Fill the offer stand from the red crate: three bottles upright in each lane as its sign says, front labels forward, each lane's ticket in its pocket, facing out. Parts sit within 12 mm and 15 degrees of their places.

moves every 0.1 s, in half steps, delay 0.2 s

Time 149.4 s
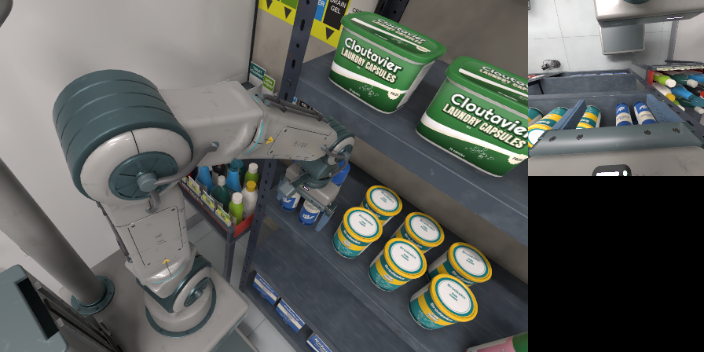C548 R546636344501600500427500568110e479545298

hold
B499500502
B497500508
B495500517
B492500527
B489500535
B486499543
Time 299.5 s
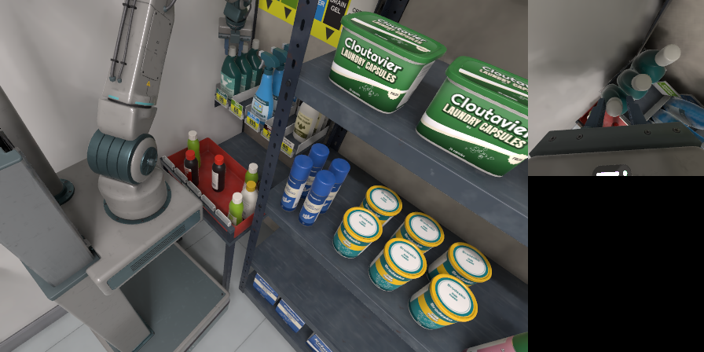C548 R494623511498594533600499509038e459541416

R500450500
R499442499500500500511
R500454489497502500500
R499474477494504500500
R499502463492506500500
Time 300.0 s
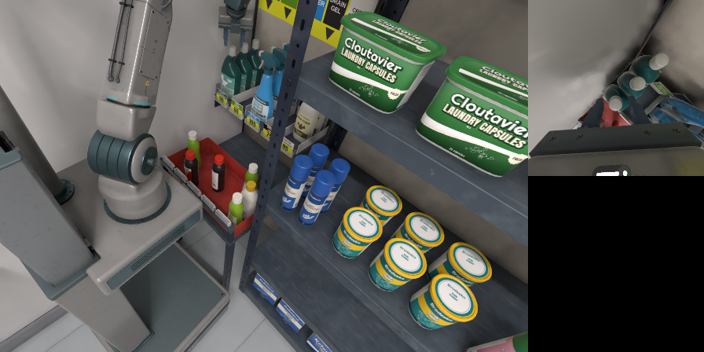C548 R494613511498594533600499509049e458539414

R497522453490508499500
R495542444487510499500
R495558438486510500500
R498574432483512501500e500494489
R498584429483512501500
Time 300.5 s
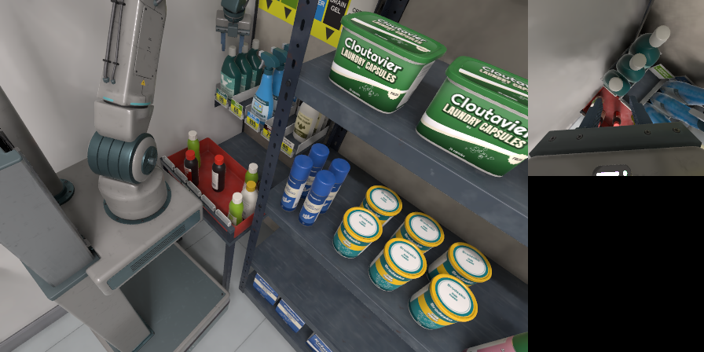C548 R493619498500597524600499501049e456535410

R497592424483512501500
R494600421482514502500
R494606421480514501500
R494610421480514501500
R494610421482514502500
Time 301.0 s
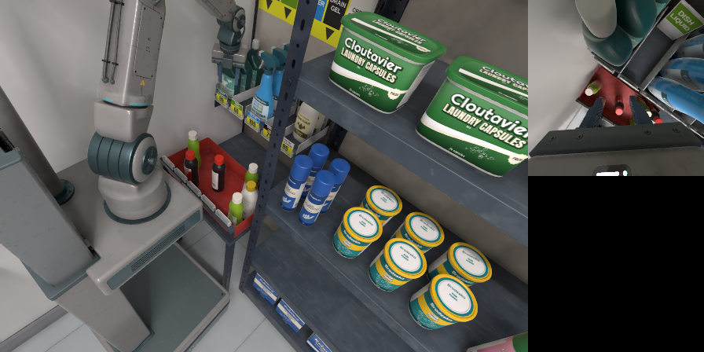C548 R492640481501599510600500491049e456535409

R493610422483514503500
R493608425483512503500
R493606428483512503500
R493600434483512503500
R494594439486510503500
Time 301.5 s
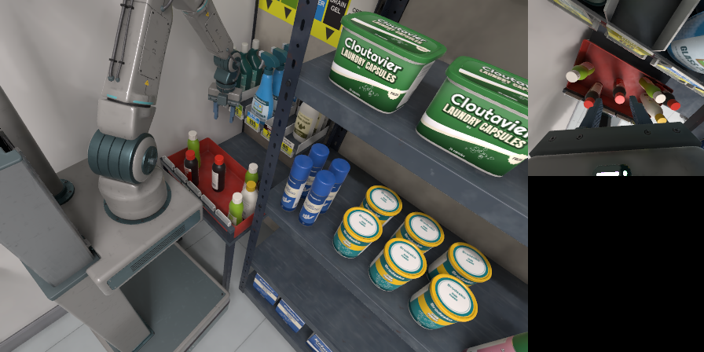C548 R491668462499600495598500480049e458542418

R494586445487510505500
R496576452489508503500
R497564462492506503500e511544535
R496550472494504500500e507536528
R498532485497504500500e505524518
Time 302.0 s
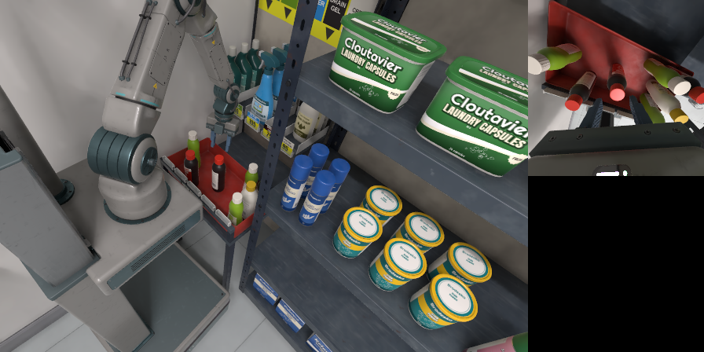C548 R490690448495598483596500472049e463553429

R500516494
R500506500
hold
hold
hold
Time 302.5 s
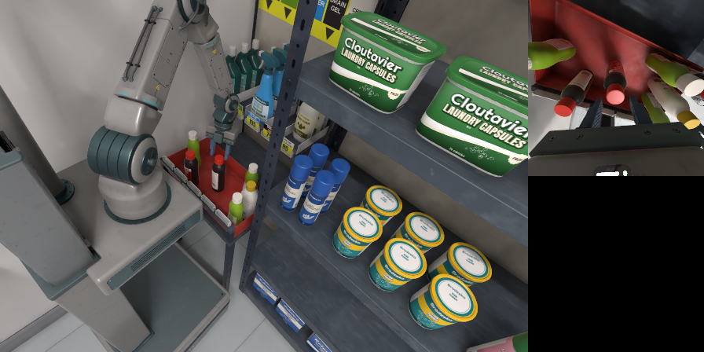C548 R489696445494598482595500469049e464559434

hold
R500510500
R499522499
R499532499
R499534501
R500528500
R500520500
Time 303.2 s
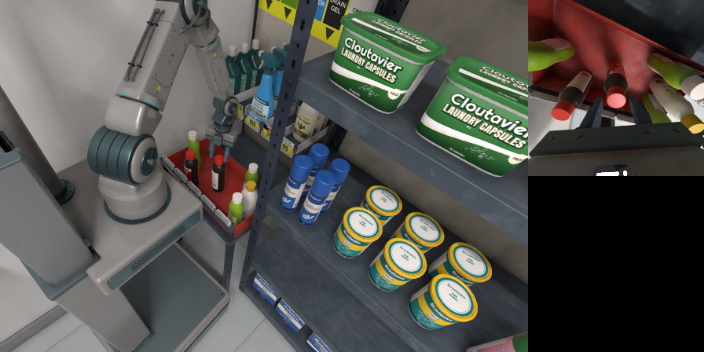C548 R489700445494598482595500469049e465562435

R500510500
hold
hold
R500500500500500500460
R500500500500500500460
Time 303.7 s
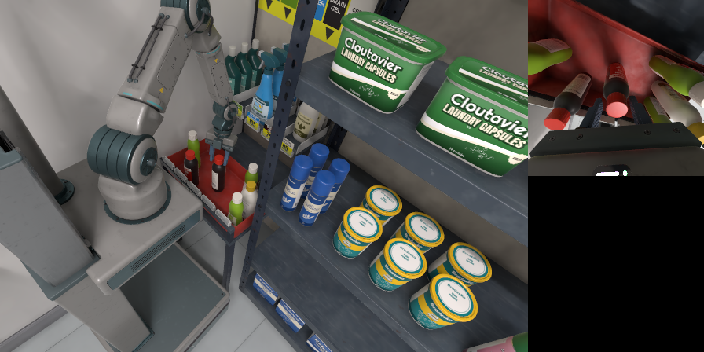C548 R489705446494598482595500470049e466565438

R500500500500500500462
hold
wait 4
R500486500
R500470500
R500444500
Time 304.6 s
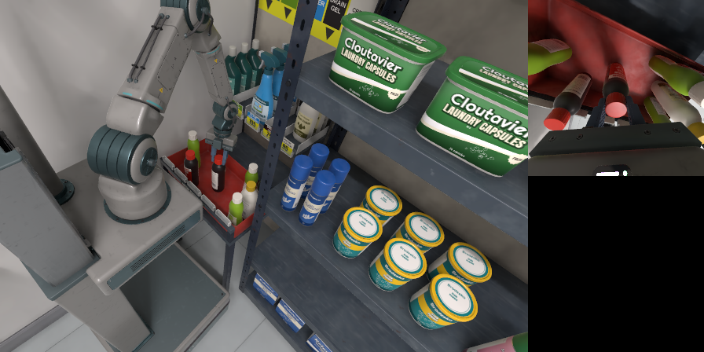C548 R489704446494598482595500470034e466565437

R499420499
R500394500
R500378500e465420435
R500368500e465418423
R503364500500498500500e466424419
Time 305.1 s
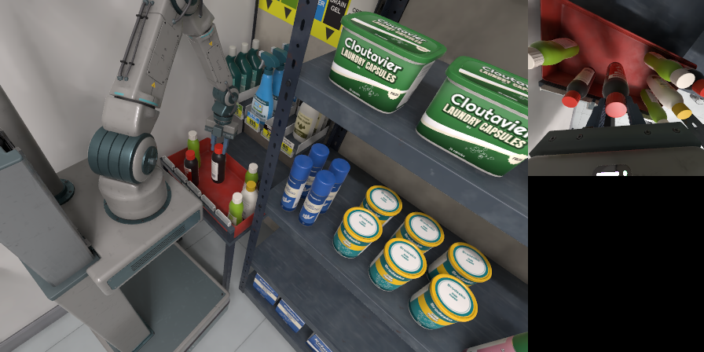C548 R489686445494598482595500470034e461554430

R513364498500482500500e472432416
R523368496500460500500e483442416
R537374496500438500500
R547380497500424500500
R558386499500412500500
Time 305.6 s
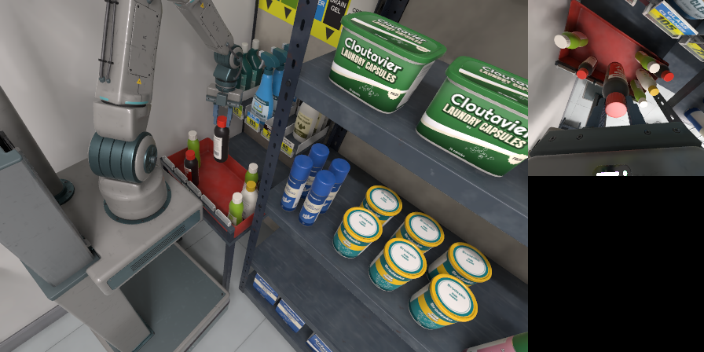C548 R491653445498598480599500487034e453535410

R567392502500402500500
R574400506500396500500
R578408510500394500500
R583418517500392500500
R587428521500390500500
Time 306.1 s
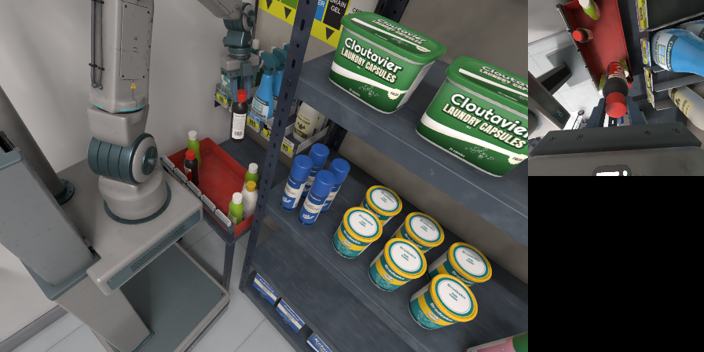C548 R507626445514598484577499563034e454527393

R590440529501390501500
R592452536500392500500
R592466545500392500500
R591476552500390500500
R585486558500390500500
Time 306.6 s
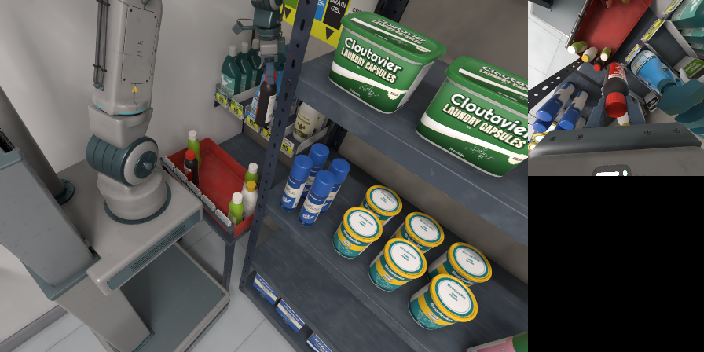C548 R530610452521598501495500600034e459527389

R581494562501394499500
R573504565501400499500
R567508566501410499500
R560514562500424500500
R554516553501442499500
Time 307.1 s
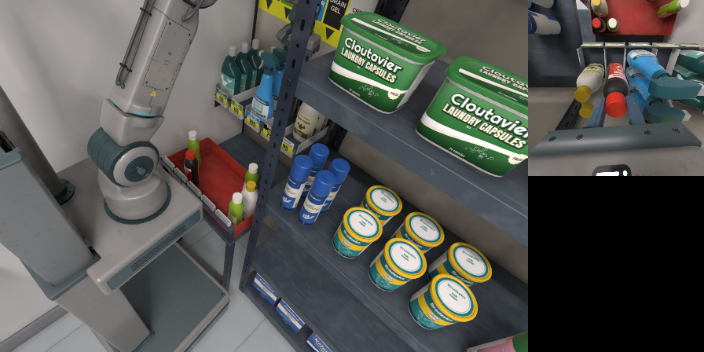C548 R550609467513598517418501557034e477535397

R545520545501466499500
R535518536
R519512521
hold
hold
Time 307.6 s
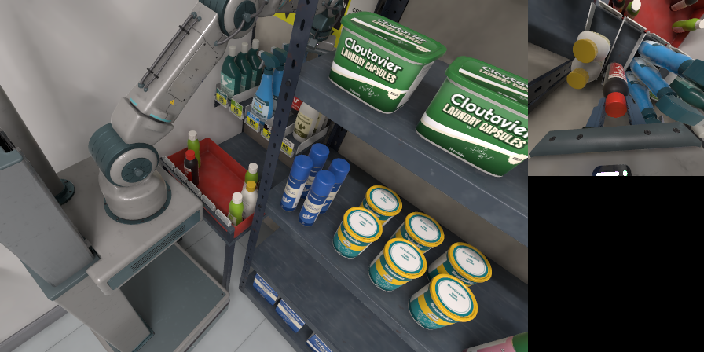C548 R562614479506598520403501526034e494550406

hold
hold
hold
R500512500
R503528500
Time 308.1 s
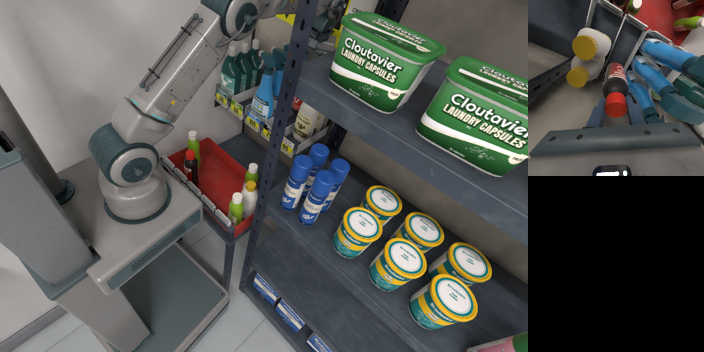C548 R562614479507598520403501526034e495551407

R506544503
R504546504
R504542504
R502536504
R503522503
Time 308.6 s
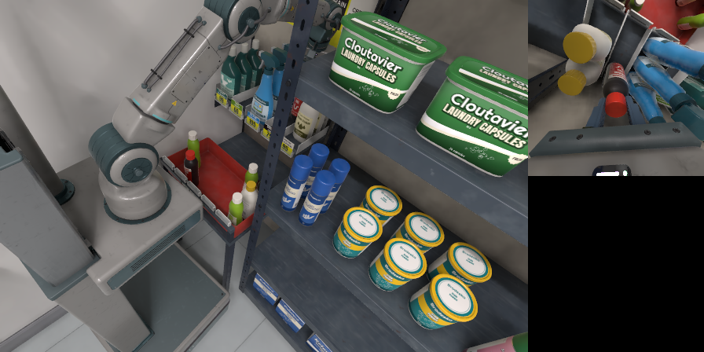C548 R563624480507598520403501526034e496554408

R503514503
hold
R500502500500500500510
hold
hold
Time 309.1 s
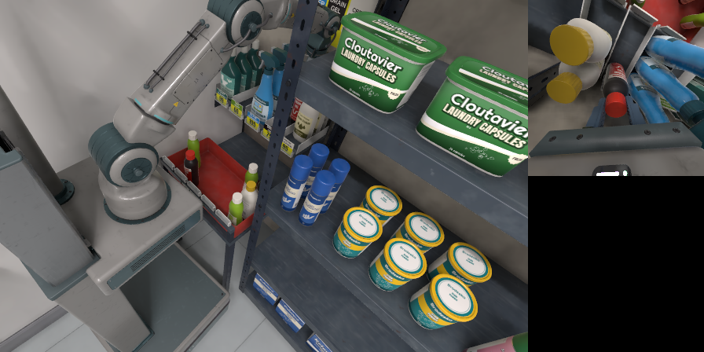C548 R564628481507598520403501526034e498555409

hold
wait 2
R500486500
R500470500
R501450499
R498442496500500500504
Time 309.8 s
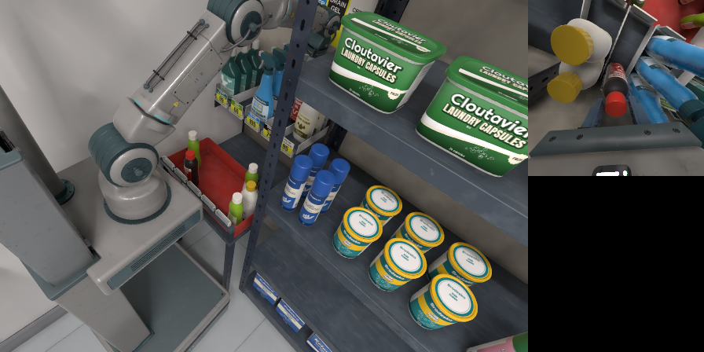C548 R564626481507598520403501526044e497555409

R488450486501498499500
R474466475503496500500
R459486462504496498500
R450502454504494498500
R439520448506494500500
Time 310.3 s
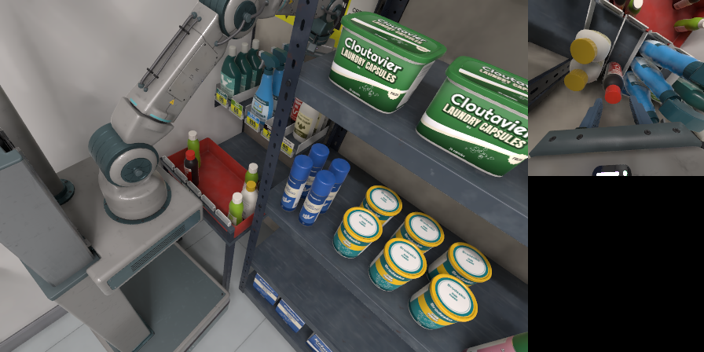C548 R561615477507597521403501525048e494550406

R430532446506494500500
R422546443504494498500
R415554445503494500500
R408564449501494501500
R405572455
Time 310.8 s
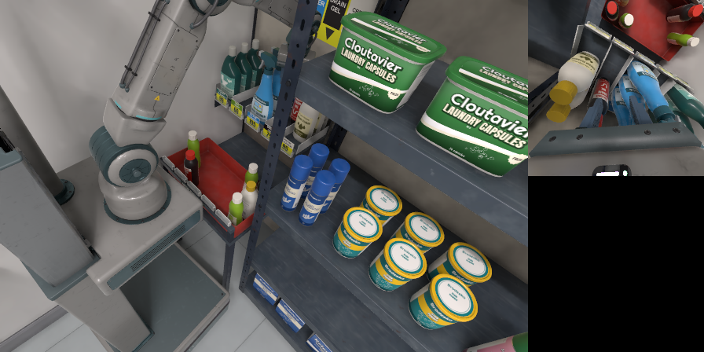C548 R544623464507596526402502520048e482536393

R400578461497496500500
R396582465496496502500
R393586471496496502500
R393588477493498502500
R395590481493498502500
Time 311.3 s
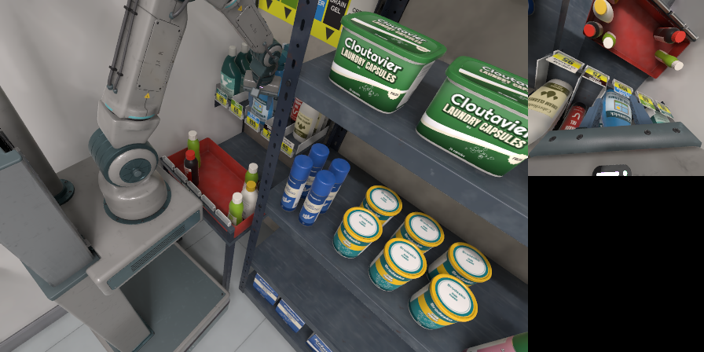C548 R519642454505596526401501516048e473530387

R395590487493498502500
R396590488493500502500
R398590489492500500500
R401588492492500500500
R405584496493500502500
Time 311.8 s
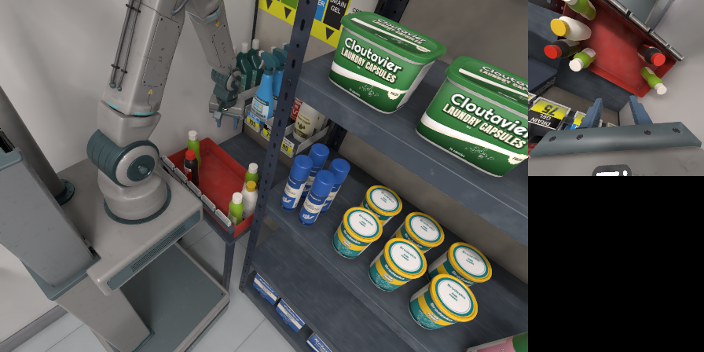C548 R490667450504598520401501515048e469533400

R412580497493500502500
R421576497493500502500
R428568498493500502500
R438560499494500500500
R450550500496500502500
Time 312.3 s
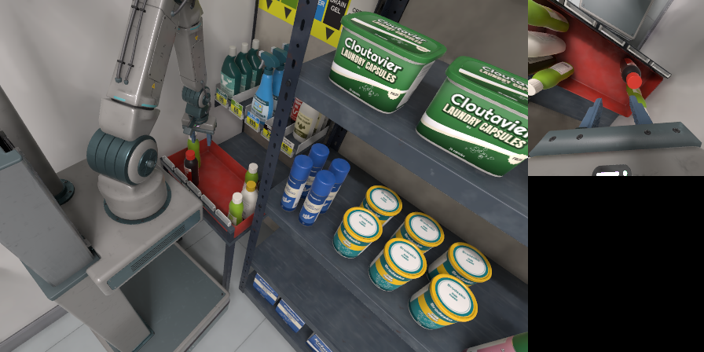C548 R470686449503599514401501515048e463542417

R462542500496500502500
R479528499
R492514500
R499504501
hold
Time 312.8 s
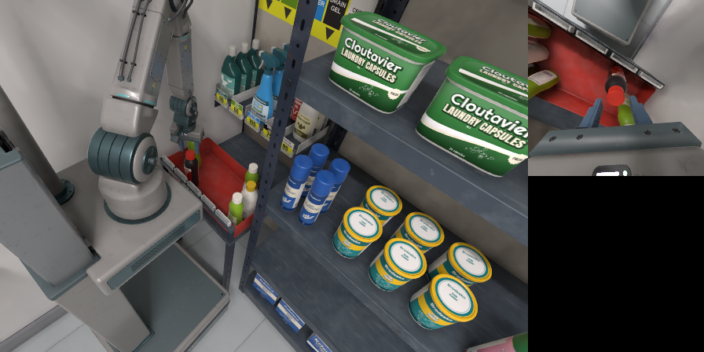C548 R460697449503599510401501515048e456551429

hold
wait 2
R500512500
R501524501
R501534501500502500500
R501532501
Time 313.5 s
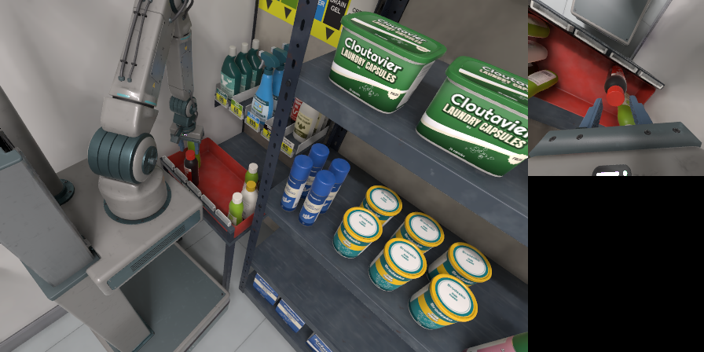C548 R460697450503599511401501515048e457552430

R501528499
R503520500
R501510501
hold
R499500499
